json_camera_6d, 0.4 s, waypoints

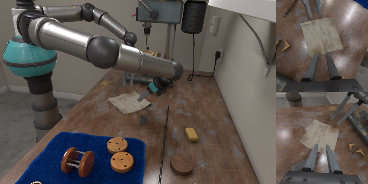R 20 24 836, -48 44 76, 63 -44 64, 26. L -53 -41 956, -6 99 12, -90 0 -44, 26. Camera 466, 4 -89 -46
{"right": {"position": [0.020, 0.024, 0.836], "rotation": [-0.617, -0.785, 0.063, 0.627, -0.441, 0.643], "gripper": 0.026}, "left": {"position": [-0.053, -0.041, 0.956], "rotation": [0.433, 0.133, -0.891, -0.899, -0.001, -0.437], "gripper": 0.026}}

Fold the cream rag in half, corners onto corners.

{"right": {"position": [0.008, 0.020, 0.824], "rotation": [-0.914, -0.362, -0.185, 0.145, -0.716, 0.683], "gripper": 0.026}, "left": {"position": [-0.071, -0.043, 0.948], "rotation": [0.415, 0.160, -0.896, -0.910, 0.060, -0.411], "gripper": 0.026}}
